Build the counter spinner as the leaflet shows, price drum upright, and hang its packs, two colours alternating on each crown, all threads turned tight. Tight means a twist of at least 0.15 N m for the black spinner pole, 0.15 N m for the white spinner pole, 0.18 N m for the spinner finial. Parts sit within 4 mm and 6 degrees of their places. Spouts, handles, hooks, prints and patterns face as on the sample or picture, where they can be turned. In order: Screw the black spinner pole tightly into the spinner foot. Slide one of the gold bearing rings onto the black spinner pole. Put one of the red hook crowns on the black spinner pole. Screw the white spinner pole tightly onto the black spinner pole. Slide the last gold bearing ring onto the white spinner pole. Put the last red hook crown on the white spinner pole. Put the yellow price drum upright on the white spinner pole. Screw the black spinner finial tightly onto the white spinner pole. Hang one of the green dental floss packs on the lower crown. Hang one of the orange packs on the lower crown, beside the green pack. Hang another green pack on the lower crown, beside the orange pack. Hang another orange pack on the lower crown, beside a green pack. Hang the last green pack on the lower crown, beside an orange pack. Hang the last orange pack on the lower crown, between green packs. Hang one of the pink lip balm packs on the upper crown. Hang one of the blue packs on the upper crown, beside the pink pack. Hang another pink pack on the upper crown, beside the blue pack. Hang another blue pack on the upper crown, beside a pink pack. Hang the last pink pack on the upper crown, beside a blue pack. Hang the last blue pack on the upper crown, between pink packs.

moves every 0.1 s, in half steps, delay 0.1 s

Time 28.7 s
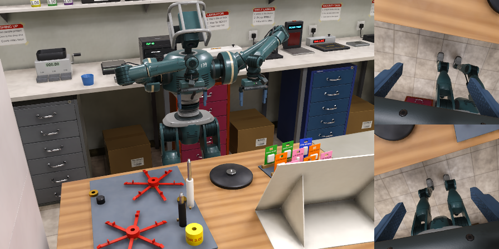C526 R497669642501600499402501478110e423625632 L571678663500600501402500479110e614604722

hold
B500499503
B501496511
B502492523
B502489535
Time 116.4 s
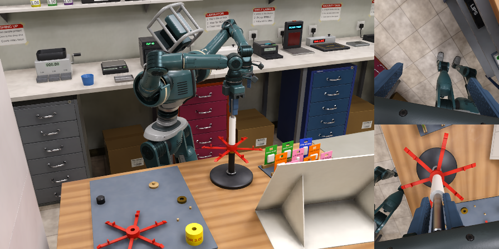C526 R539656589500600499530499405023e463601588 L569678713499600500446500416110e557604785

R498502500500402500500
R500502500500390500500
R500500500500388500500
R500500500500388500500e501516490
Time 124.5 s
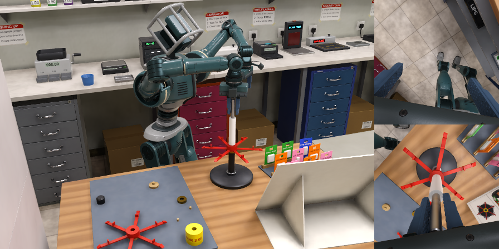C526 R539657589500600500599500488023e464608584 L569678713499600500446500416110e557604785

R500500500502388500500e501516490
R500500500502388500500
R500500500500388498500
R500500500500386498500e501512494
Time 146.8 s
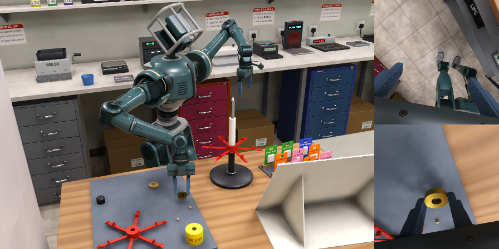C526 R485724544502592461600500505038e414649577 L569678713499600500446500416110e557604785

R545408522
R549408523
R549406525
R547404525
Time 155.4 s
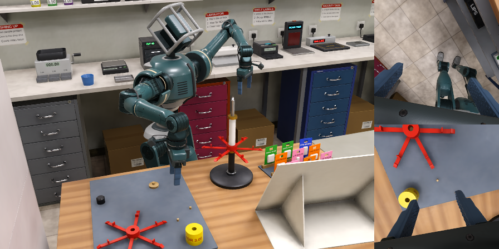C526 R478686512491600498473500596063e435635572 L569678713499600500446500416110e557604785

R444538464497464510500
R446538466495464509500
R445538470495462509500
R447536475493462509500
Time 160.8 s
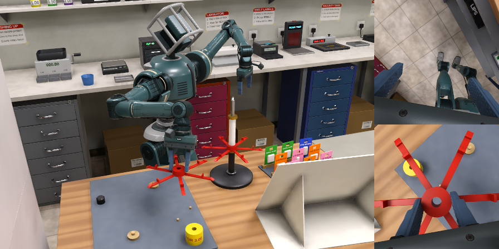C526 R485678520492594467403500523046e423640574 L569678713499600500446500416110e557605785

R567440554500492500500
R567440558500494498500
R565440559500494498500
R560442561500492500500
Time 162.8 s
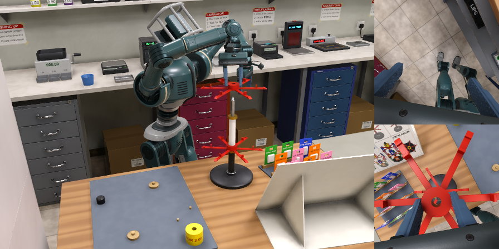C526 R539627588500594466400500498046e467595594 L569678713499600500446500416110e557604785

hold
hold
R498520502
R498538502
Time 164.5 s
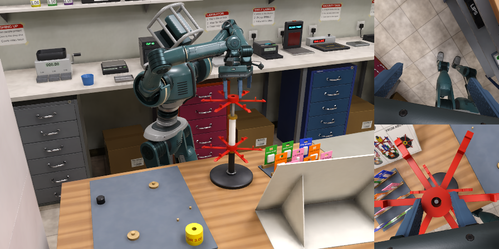C526 R538641589501594466400500498046e465600590 L569678713499600500446500416110e557604785

R500566500
R500552502
R500536500
R500516500
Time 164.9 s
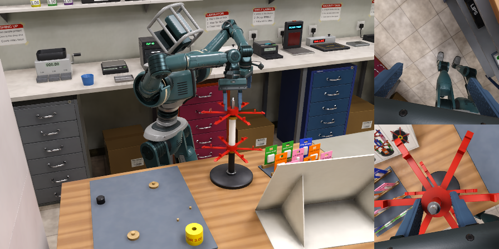C526 R538654589500594466400500498046e466604587 L569678713499600500446500416110e557604785

hold
hold
hold
R500504500500498500514
hold
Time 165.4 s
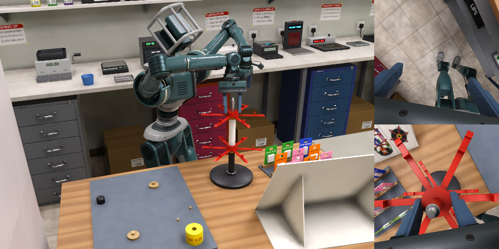C526 R538656589500594465400500498046e466604587 L569678713499600500446500416110e557604785

hold
hold
R500484500
R500458500
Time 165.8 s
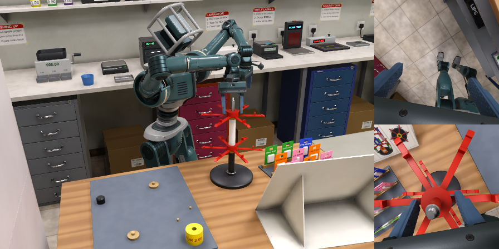C526 R538656589501594465400500497060e466605586 L569678713499600500446500416110e557604785

R500432500
R500412500
R496422483e494476517
R486460454498498500500e480492499
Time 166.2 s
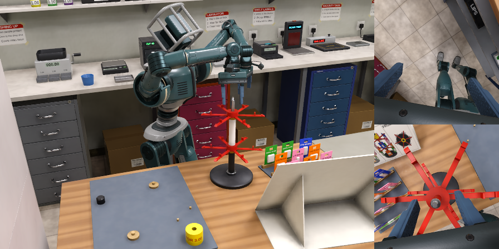C526 R538643588501594465400500497060e465601589 L569678713499600500446500416110e557604785

R478502426494496499503e468512480
R474530412494494499500e462526469
R472542409494492501500e460534468
R470546409492492501500e460536470
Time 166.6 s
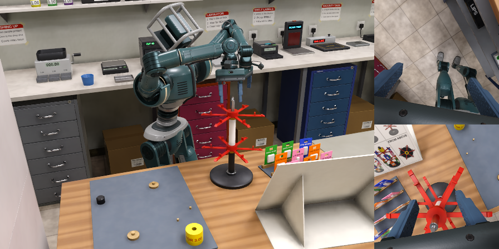C526 R534641575502593463400500495063e459602586 L569678713499600500446500416110e557604785

R470544409492494499504e460536470
R468544411492494499500e459534474
R466546411494494499500
R465544413494492499500
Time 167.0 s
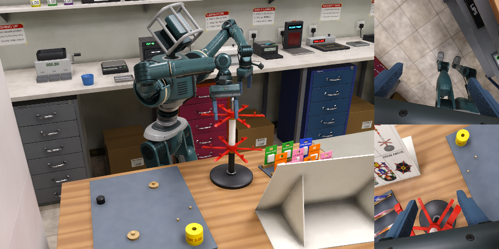C526 R528650555504591458401500489067e451610580 L569678713499600500446500416110e557604785

R465544413492492499505
R465548415492494499500e466550479
R465552417494494499500
R464556420494494499500
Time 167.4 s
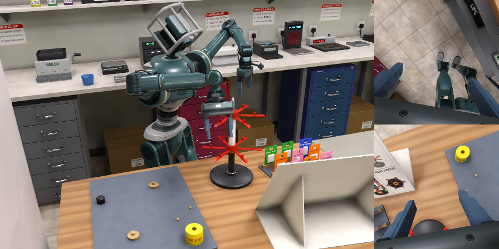C526 R521660536507589454401500484072e443619575 L569678713499600500446500416110e557604785

R464560424492494499503
R463566428492494499500e473546488
R465568431494494499500e477546491
R465570431494494499500
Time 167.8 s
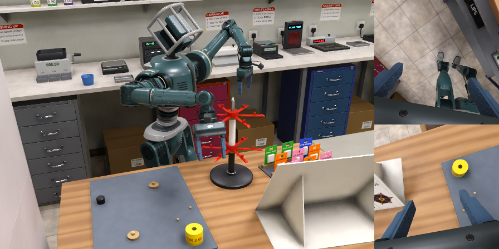C526 R513673520510586451402500479075e437629573 L569678713499600500446500416110e557604785

R467572433494494497500
R466570437494494497500
R464572437494494499503
R464572437492494499500
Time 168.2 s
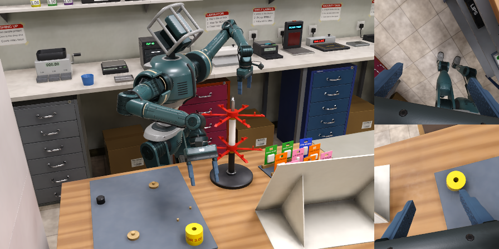C526 R506688505513584448403500475075e433636572 L569678713499600500446500416110e557605785

R464572437492494499500
R466568439494494497500
R473562450496496497500
R484552472
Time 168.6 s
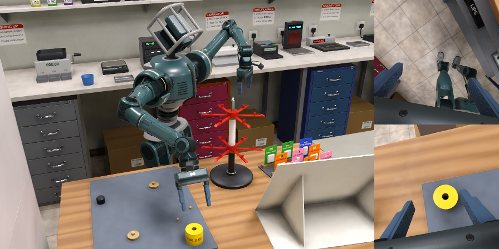C526 R498704491517582445404500471078e434642571 L569678713499600500446500416110e557605785

R495536489498500500500
R500516498
hold
hold
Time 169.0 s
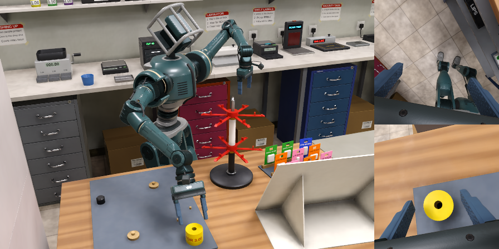C526 R496712487517581444405500470078e437645570 L569678713499600500446500416110e557605785

hold
R502520500
R504542501
R504556501
R502556500
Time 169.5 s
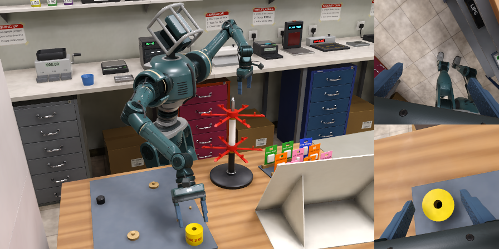C526 R497717488517581444404500470078e438647570 L569678713499600500446500416110e557605785

R500546500
R500528500
R500514500
R500504500
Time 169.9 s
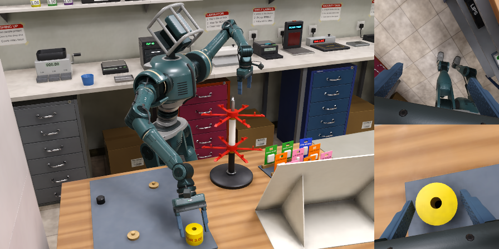C526 R497726488517581444404500470078e442651570 L569678713499600500446500416110e557605785

hold
R500498500500498500497
hold
R500500500500500500497
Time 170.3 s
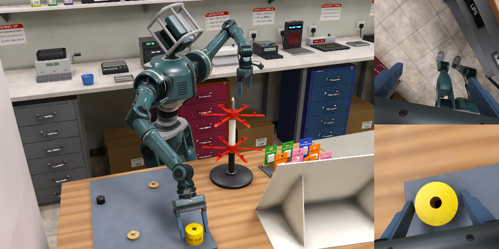C526 R497727488518581444405500470075e442651570 L569678713499600500446500416110e557605785

hold
R500500500500500500497
hold
R500500500500500500497
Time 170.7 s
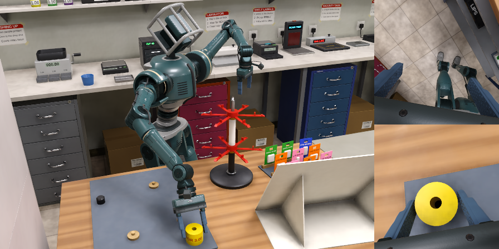C526 R497727488518581444405500470069e442651570 L569678713499600500446500416110e557605785

hold
R500500500500500500497
hold
R500500500500500500497
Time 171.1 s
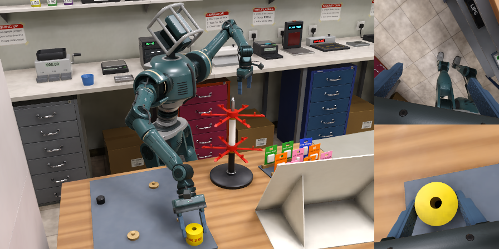C526 R497727488518581444405500470063e442651570 L569678713499600500446500416110e557605785

hold
R500500500500500500497
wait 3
R502474502
R505446509500498500500
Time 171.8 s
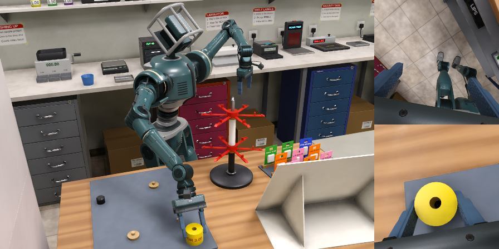C526 R497727488518581444405500470060e442651570 L569678713499600500446500416110e557605785

R514428530500494500500
R523422554500488500500
R530418565500484500500
R533416569500484500500
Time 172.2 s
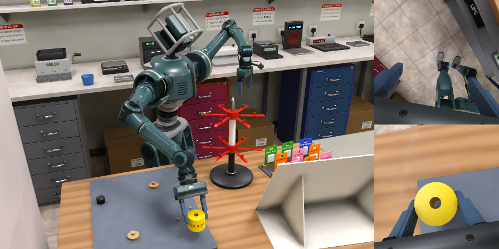C526 R500713494520581445406500465060e434645571 L569678713499600500446500416110e557605785

R533418571502484500500
R533418571502484500500
R533418569500484500500
R533418571500484500500
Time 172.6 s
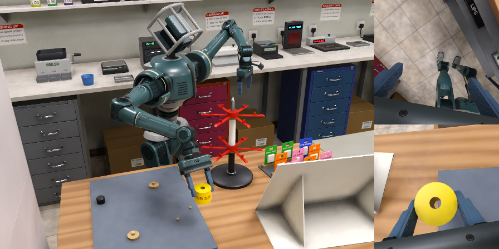C526 R506695508527581448411500455060e425642573 L569678713499600500446500416110e557605785

R533418571502484500500
R533418569502484500500
R535416571502482500500e502476502
R533416571500482500500e510468501
